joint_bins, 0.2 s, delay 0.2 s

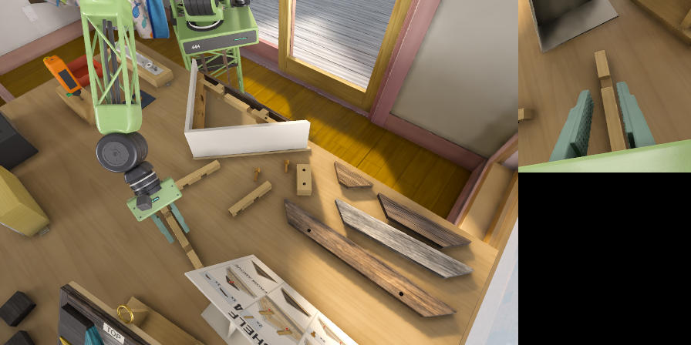R joints 16 51 86 81 27 70, 1095 -186 52, 65 28 -70, 40 -92 0, 32. Torso joints 615. Base. Camera 1398 -25 703, -55 9 -83, 23 97 -5

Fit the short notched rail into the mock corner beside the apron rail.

128 131 128 134 128 121 78 128 128 128 128
